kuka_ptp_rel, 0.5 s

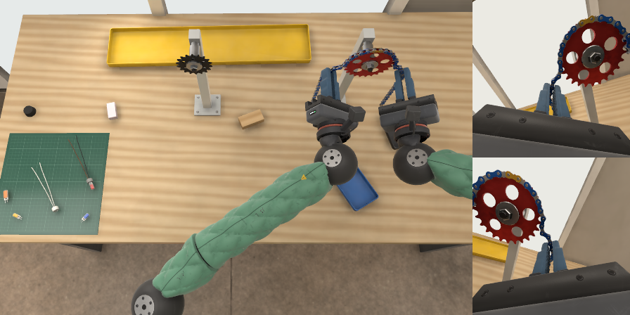R joints 125 37 -126 105 -164 68 77, 966 -211 296, 98 -19 -1, -16 -82 55, 8. L joints 81 23 -67 95 4 -60 34, 996 -49 297, 98 -19 0, -16 -82 -55, 8. Torso joints 456. Base. Camera 593 228 1053, 32 -5 -95, -18 -98 -1

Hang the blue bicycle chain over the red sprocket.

R: PTP_REL {A1 -0.04, A2 -0.84, A3 -0.51, A4 -0.16, A5 -0.41, A6 0.43, A7 6.69}
R: GRIP(0.0)
L: PTP_REL {A1 -1.67, A2 -1.18, A3 1.99, A4 -0.08, A5 -0.90, A6 -0.63, A7 4.34}
L: GRIP(0.0)
